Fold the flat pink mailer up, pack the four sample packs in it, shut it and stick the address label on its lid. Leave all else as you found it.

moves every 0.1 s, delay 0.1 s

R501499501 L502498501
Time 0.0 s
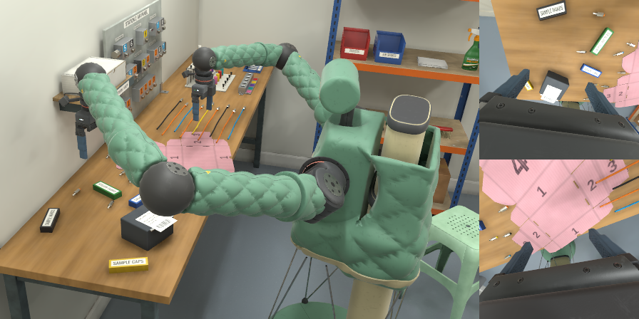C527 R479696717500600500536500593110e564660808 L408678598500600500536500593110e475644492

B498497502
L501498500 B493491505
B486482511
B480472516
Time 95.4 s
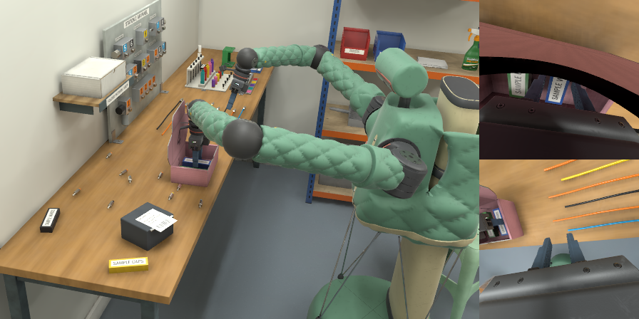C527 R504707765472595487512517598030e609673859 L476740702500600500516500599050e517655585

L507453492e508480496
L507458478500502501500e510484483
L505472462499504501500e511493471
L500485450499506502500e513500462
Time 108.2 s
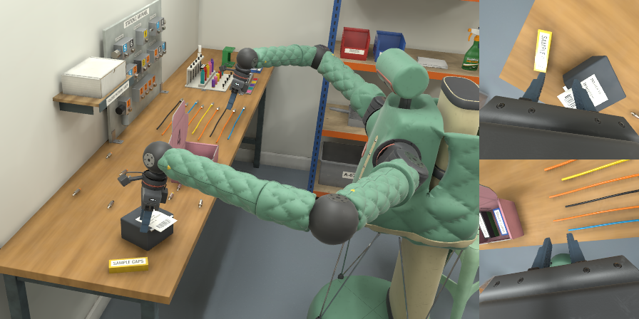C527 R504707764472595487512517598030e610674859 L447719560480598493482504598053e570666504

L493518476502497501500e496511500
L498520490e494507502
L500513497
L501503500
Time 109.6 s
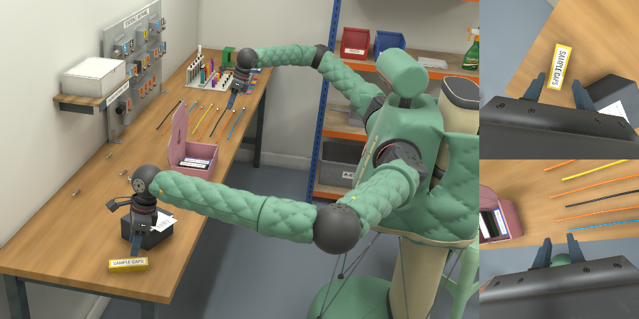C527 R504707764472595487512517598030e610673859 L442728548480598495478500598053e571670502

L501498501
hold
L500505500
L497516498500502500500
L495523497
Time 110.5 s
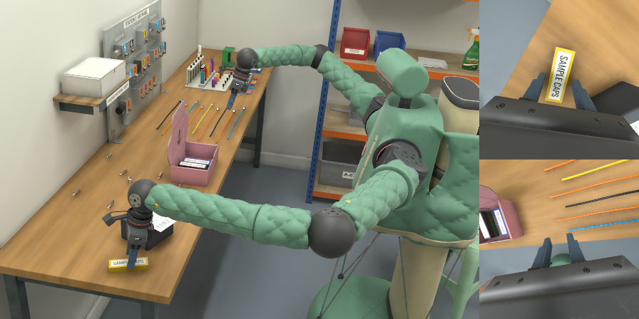C527 R504707764472595487512517598030e610673859 L440740547480598496480500598053e569674503

L500503501
hold
hold
L501498500500501500480
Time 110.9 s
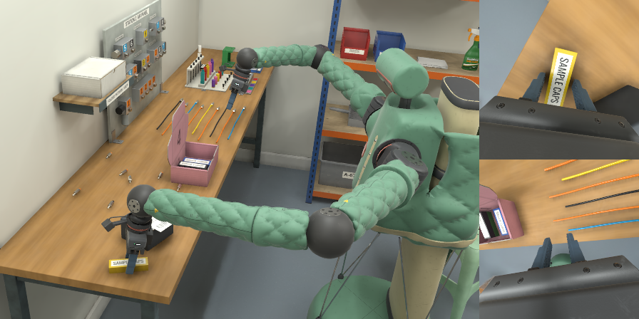C527 R504707764472595487512517598030e610673859 L439743547480598496480500598053e568674503

hold
hold
L501497501
L501490501
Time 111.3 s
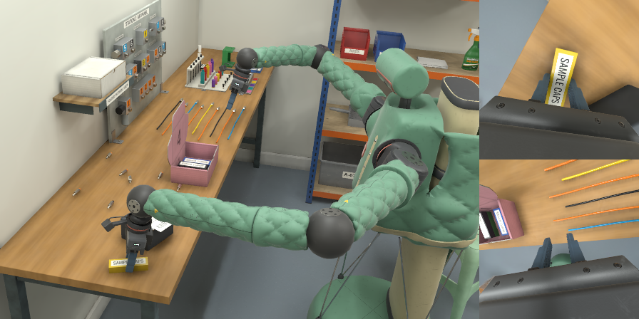C527 R504707764472595487512517598030e610673859 L439743547480598496480500598035e568674503

L501476501
L501461501
L502450503e495485506
L505450513500501500500e495483507
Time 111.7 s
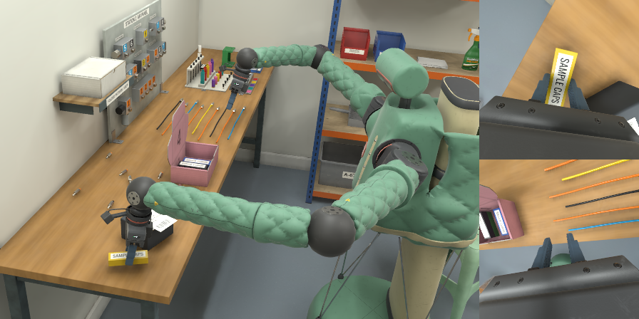C527 R504707764472595487512517598030e610673859 L439734547480598496481500598035e569672503

L511464530500502500500e494487507
L515479544500503500500e491491508
L518491550500504500500e490494508
L519497553500505500500e487495510
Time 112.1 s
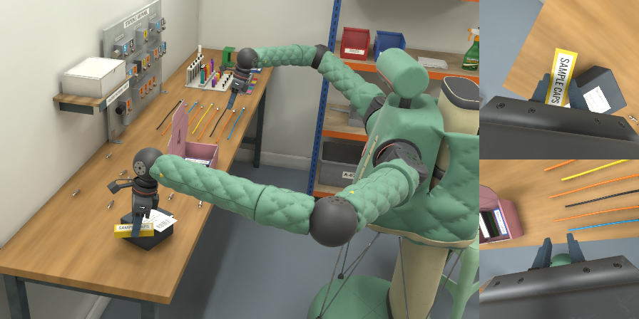C527 R504707764472595487512517598030e610673859 L443719558480598497483500599035e569666505

L519498553500505500500e486495511
L519497553500504500500e484494513
L519497554500504500500e483493514
L519497554500505500500e482491516
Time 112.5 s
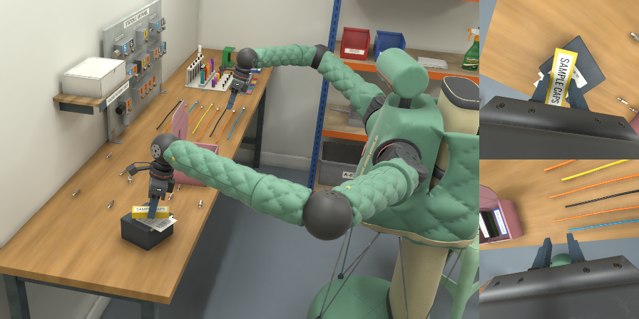C527 R504707764472595487512517598030e610673859 L452718581479598497490500599035e566664507

L519498554501505500500e481492517
L519498552501505500500e480494518
L519498553500505500500e478494520
L519499552500504499500e477493522
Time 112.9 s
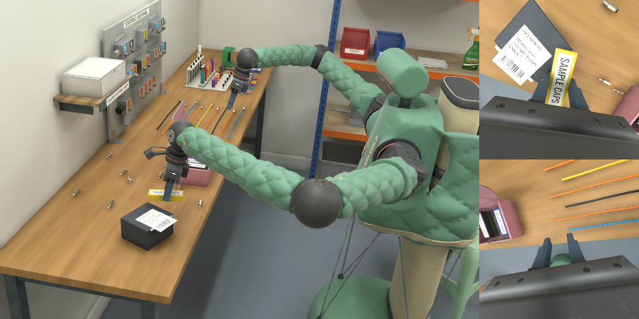C527 R504707765472595487512517598030e610673859 L460718605479598499497500600035e560660513

L519498552500504499500e476491525
L518497553500504500500e475491527
L516498554501504500500e474491530
L514499553501504500500e473491533
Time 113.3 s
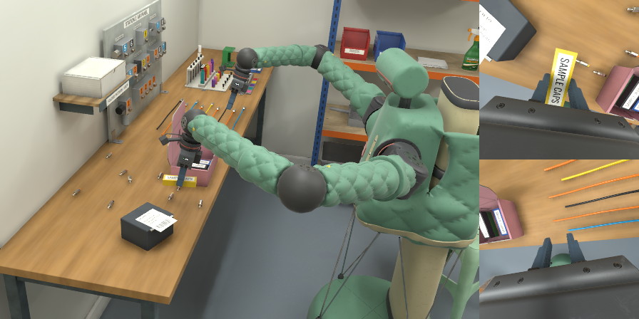C527 R504707765472595487512517598030e610673859 L468717628479598500503501600035e551655523

L512499553500503500500e472492536
L510499554500503500500e471492540
L508500555e471494542
L507499554501502500500e472496543
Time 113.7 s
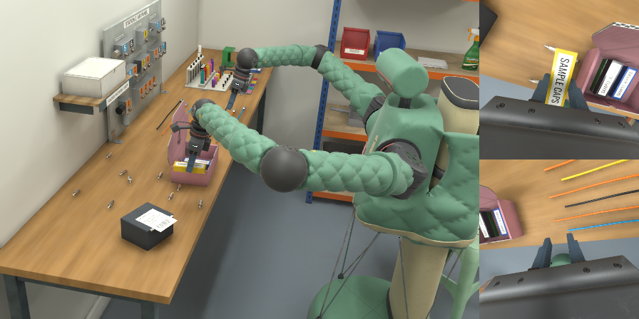C527 R504707765472595487512517598030e610673859 L474718652479598501509501600035e541650538

L507500555501503500500e473496545
L507499553e475497546
L507499553500502500500e476499548
L507500554e478498550
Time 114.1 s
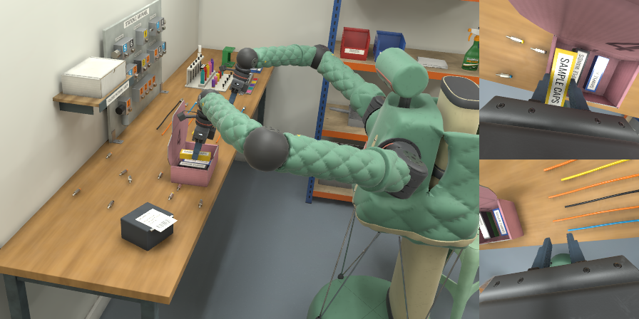C527 R504707765472595487512517598030e610673859 L477718676480598502511500599035e531647557

L506501554501502501500e480499550
L503505544501502501500
L497512527
L494514511500501500500
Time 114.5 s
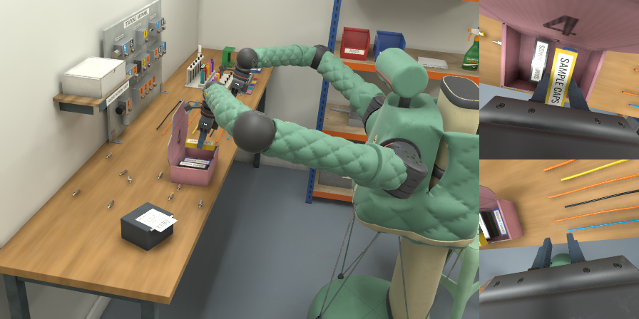C527 R504707765472595487512517598030e609673859 L479720699479598502514501599035e523645576

L496508503
L499501500
L501499499501500500500
hold
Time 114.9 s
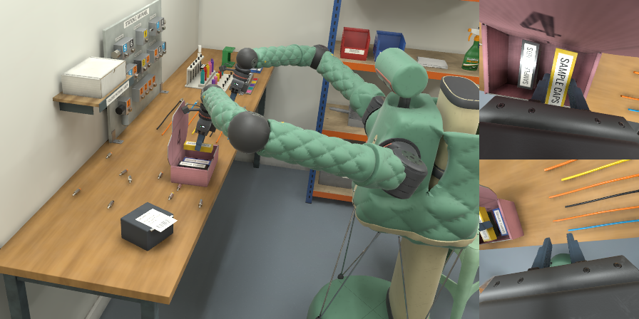C527 R504707765472595487512517598030e609673859 L477724702479598502515501599035e521648580

hold
L500498499
hold
hold
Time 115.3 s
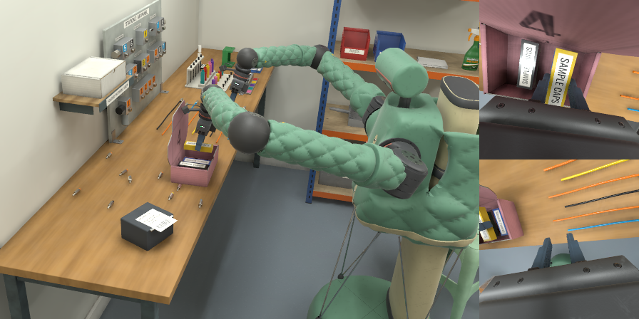C527 R504707765472595487512517598030e609673859 L477724703480598503515500599035e521648580

L501499497
hold
hold
hold
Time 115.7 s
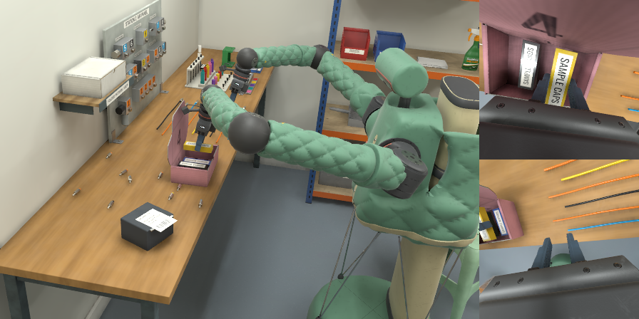C527 R504707765472595487512517598030e609673859 L477724702480598503515500599035e521648579

L498514499
L496528498e492517507
L497528498
L499519499500500500515
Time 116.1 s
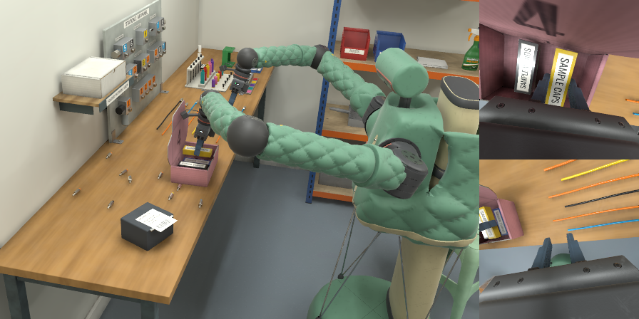C527 R504707765472595487512517598030e609673859 L476731702480598503515500599035e520651580

L501510499
hold
hold
R500498498500500499500 L501496499
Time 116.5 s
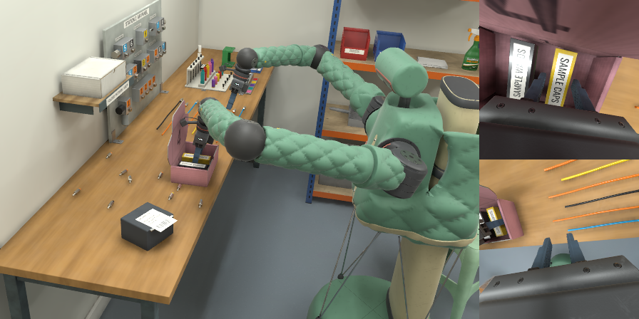C527 R504707765472595487512517598030e609673859 L476736702480598503515500599050e519654581

R497496494498503497500 L502484498
R494493490496508496500 L504470497500501501500e504489500
R491491486494511494500 L508458491500502501500e508483492
R490489483492513492500 L511454483501504501496e511484483
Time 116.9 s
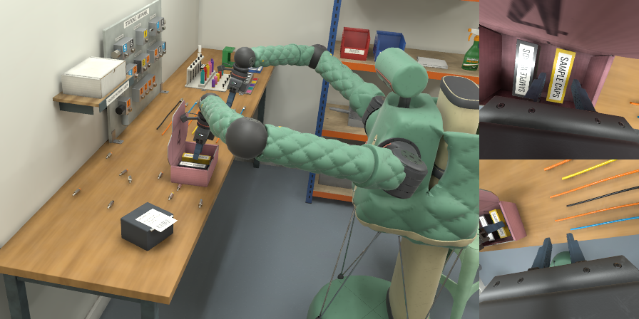C527 R502706763474596485518520596030e606672857 L476730701479598503516500599050e520651579

R489488482491514492500 L505463475501510502500
R487489481491514492500 L498476469501516502492
R487489482491514492500 L495482468501518503500
R487489482491515491500 L494483468502519503497e512508467
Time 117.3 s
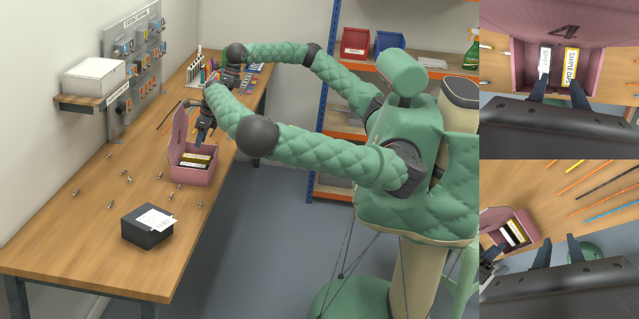C527 R497702756482596477540529587030e598670853 L478715692477597507530500595042e526646567

R488489483491515491500 L496482468502519503500
R488488482491514492500 L496481468501519504497
R487488482491514492500 L495482468501519504500
R487488482492514492500e481497487 L495483469501518503496
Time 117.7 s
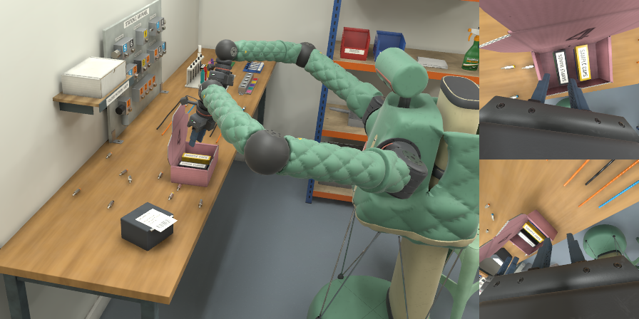C527 R491698748488594467562533571030e591669849 L475707678476596517556500583036e533649550

R487489482491514492500e482497487 L495483468501519503500
R487488481491514492503 L496483470501519503500
R487488482491514492500 L494484473501519503500e510512481
R487487482491514492500 L491485479501519502500e506509488
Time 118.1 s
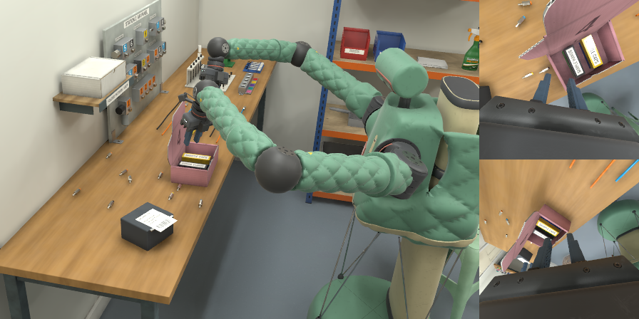C527 R485693741492590457580532551030e585667845 L472700665477594525577502563032e540654537

R486488483491515492500 L489488486500519501500
R486488482491514492500 L487490493499519501500
R486488482491514492500 L485492498498519501500
R487488483491514492500 L484493499497519501500
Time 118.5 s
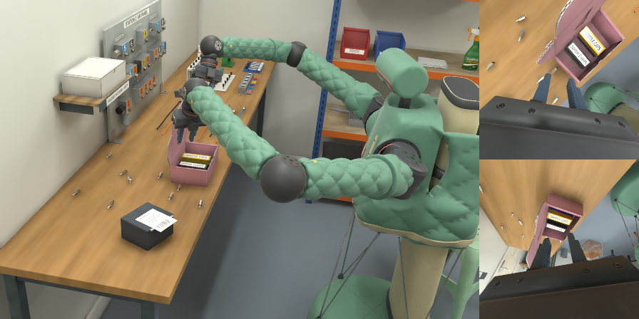C527 R478688733492584446592527528033e579666841 L467695658484594531592503538032e542657533

R487488483491514492500 L484493500498519501500e486504517
R486487483491514492500e486499488 L484493499498519500500
R486487483492514492500e487497488 L485492499498519500500
R487488483492514492500 L485493499498518501500
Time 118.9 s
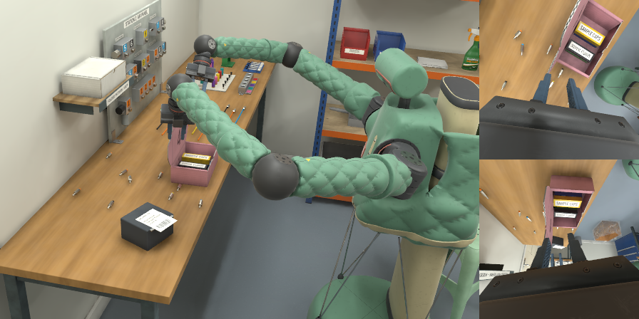C527 R471684726490577437599517505033e575665837 L459693658492595531599505510032e537658539

R490491487493511494500 L488495499498514501500
R493492491495508496500 L492495499499510500500
R497494495497505498500 L496496499499506500500
R500496497
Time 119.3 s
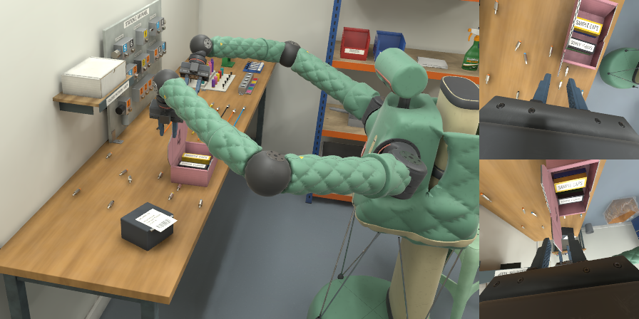C527 R466680720486572432599506486033e572664834 L453691658499595530599505487032e534659544

R501498499499500500500 L501498500500501501500
hold
R501499500500500500500
hold
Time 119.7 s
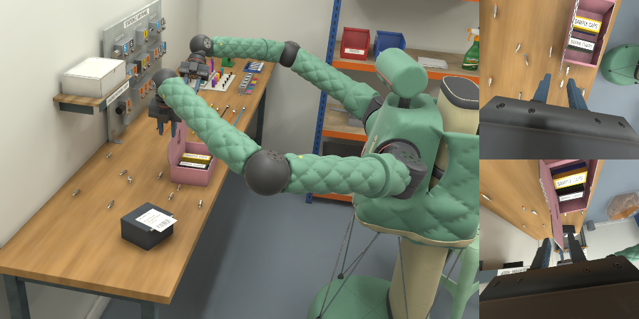C527 R465679719486571431599505485033e572664834 L453691657499595530599505484032e533659544

hold
hold
hold
L502499501
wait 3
L503513503500498500500
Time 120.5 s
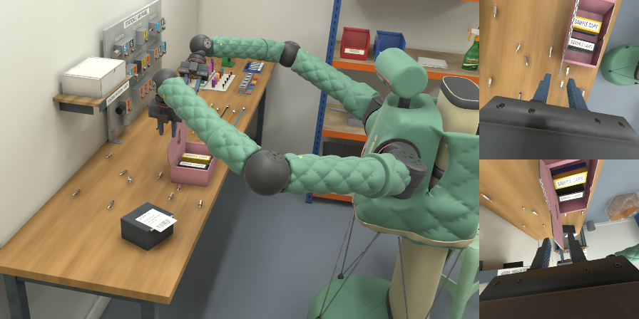C527 R465679719485571431599505485033e572664834 L453691658499595530599505484032e533659544

L505527506500497500492e494514503
R501499500 L504529507e493513505
R501499499 L502523507500500500476e493510507
R499502496500499500500 L502514504500500500500e493509507
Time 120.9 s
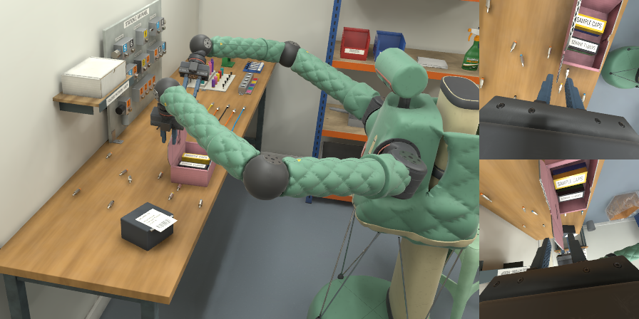C527 R465679719485571431599505485033e572664834 L454700660499595530599505487024e532662544

R496507490500497500500 L502505502500500500494
R495516481 L502500500
R495524474500500500481 L502500500
R497524475500500500500
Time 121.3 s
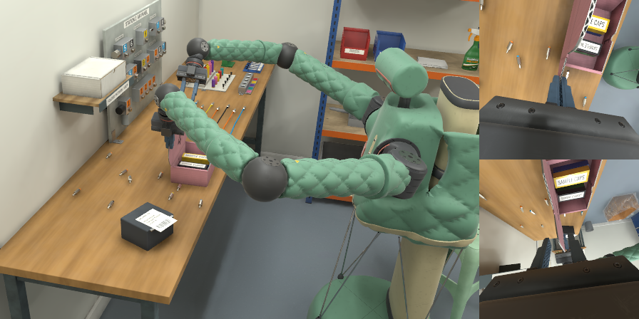C527 R464683715487571430599505487033e568666831 L455704661499596529599505487002e532663544

R498517482e487507488
R500509490
hold
R501498500
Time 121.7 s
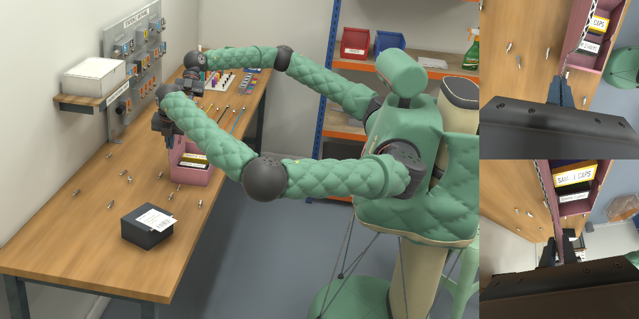C527 R462692707488571430599505487014e564668828 L455704661499596529599505487002e532664544

R501498501500500500486
R501498500
hold
hold
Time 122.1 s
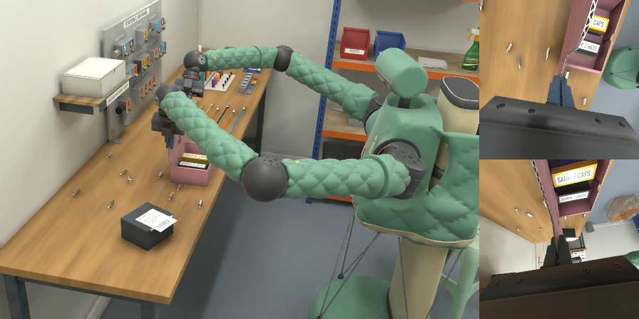C527 R462692707488571430599505487002e564668828 L455704661499596529599505487002e532664544

R502498500500500502500
R502498500501500508500
R503498500502499515500
R504499500502499518500
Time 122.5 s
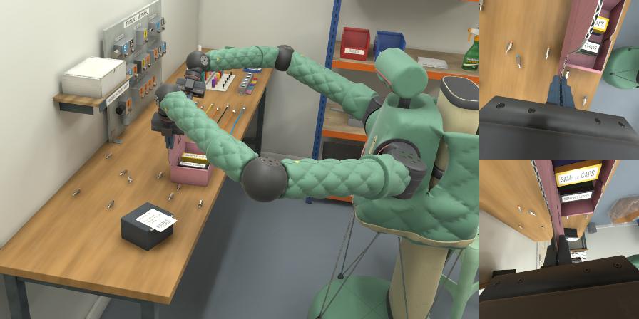C527 R462692707481570431598513486002e565668829 L455704661499596530599505487002e532664544

R504499500502499518500
R503499500502499519500
R503499499502499519500e507501507
R504499499502499519500
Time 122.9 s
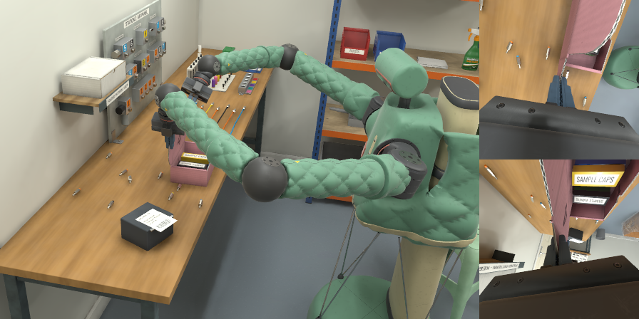C527 R463692707462565434591540488002e570668834 L455704661499596529599505487002e532664544

R504499499502500519500
R503500499502499519500
R503500500502499519500
R503501500502500519500
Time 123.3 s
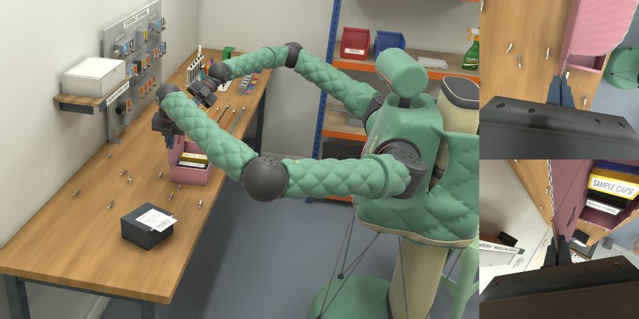C527 R464693707445554436576565490002e575666838 L455704661499596529599506487002e532664544

R503500500502499519500
R503500499502499519500
R502501499502499518500
R502501499502499519500
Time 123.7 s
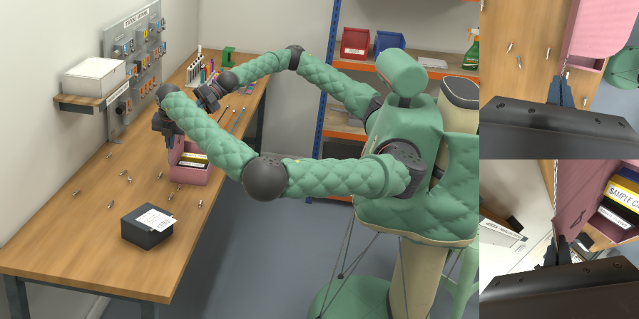C527 R465693707432539438555584493002e578670841 L455704661498596529599506487002e532663544

R502501500502499519500
R502501500502500519500e497541501
R502502499501500518500
R502502499502500519500
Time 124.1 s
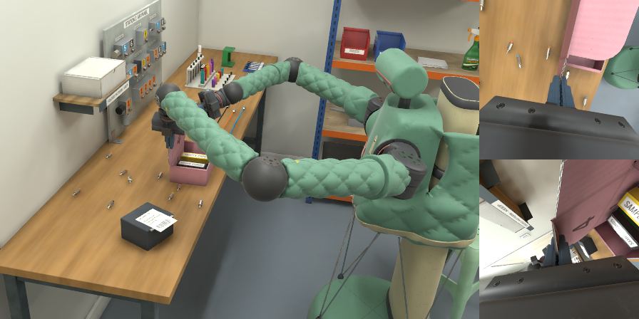C527 R465694707423521439529596497002e579685843 L455704661498596529599506487002e532664545

R501501499502499518500
R501501499502499515500
R501501499501499511500e499543494
R501500498501499509500e499553490
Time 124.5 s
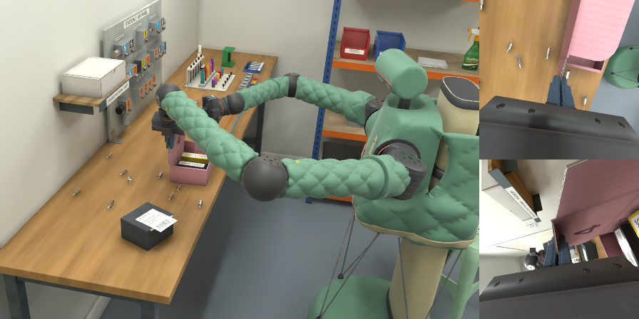C527 R465695707420504439505600500002e579704844 L455704661498596528599506487002e532664545

R501500499500500509524e500554488
R501500500500500506500e500536491
hold
hold
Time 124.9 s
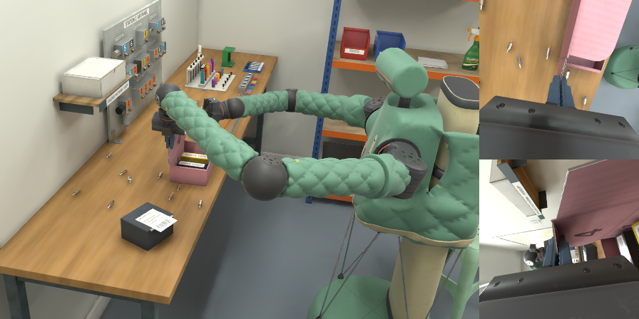C527 R465695707420497440495600501014e580722841 L455704661498596528599506487002e532663545

hold
hold
R502499500500500499503
R506498504499500494500e502493504
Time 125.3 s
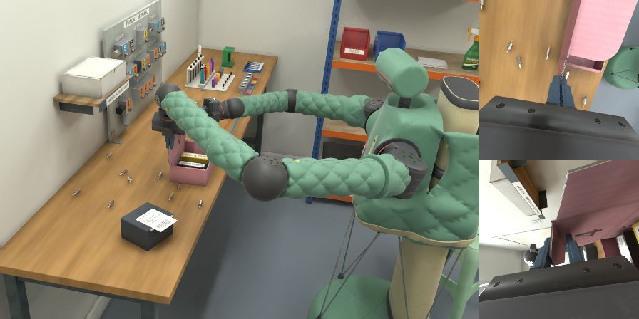C527 R465695707421497439495600501030e580723840 L455704661498596529599506487002e532663545

R512496508498500487504e505484508
R519494514498500483500
R524491519498500483500
R523487520498500482500
